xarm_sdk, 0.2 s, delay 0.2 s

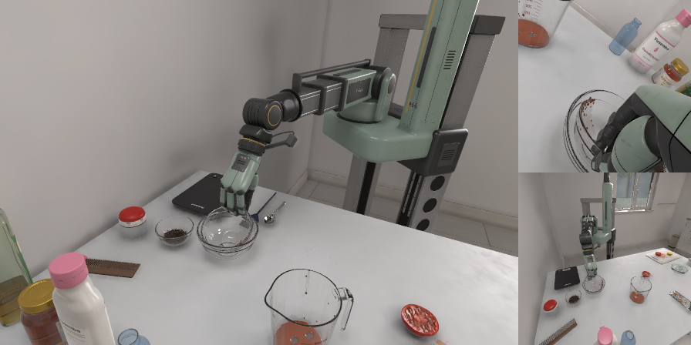R 600 348 89, -4 -8 -100, 74 67 -8, 0, tips 15 39 124, 22 53 125, 5 51 125, -12 54 119. Camera 780 931 499, -31 -84 -45, -94 33 4
arm.set_servo_cartesian([599.8, 348.4, 89.1, -175.3, 1.7, 132.3])
arm.set_gripper_position(0)
arm.move_thumb(15.5, 39.3, 124.3)
arm.move_index(21.6, 52.9, 125.0)
arm.move_middle(5.0, 51.0, 125.3)
arm.move_ring(-11.8, 54.2, 119.5)

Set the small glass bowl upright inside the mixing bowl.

arm.set_servo_cartesian([599.9, 348.2, 85.4, -175.4, 1.8, 132.3])
arm.move_thumb(12.3, 74.2, 105.3)
arm.move_index(18.9, 32.6, 114.7)
arm.move_middle(5.0, 42.9, 121.1)
arm.move_ring(-11.1, 47.2, 115.8)
